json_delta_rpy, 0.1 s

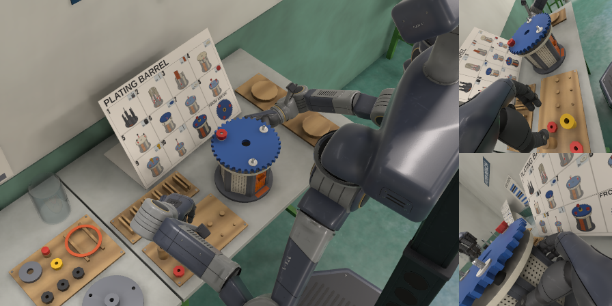R 456 -34 85, -39 91 -14, 92 39 0, 87, tips 15 -8 124, 21 94 126, 4 94 126, -13 94 122, -28 91 108. L 394 326 159, 1 -1 -100, -34 94 -1, 39, tips 15 -20 124, 24 -74 125, 7 -74 125, -10 -40 66, -22 -39 60. Base. Camera -102 819 1331, 37 -50 -78, -79 -61 2

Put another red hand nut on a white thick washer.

{"right": {"grip": 0.75}, "left": {"position": {"x": -3.5, "y": 11.1, "z": -8.8}, "rotation": {"roll": 0.3, "pitch": 0.1, "yaw": 4.4}}}
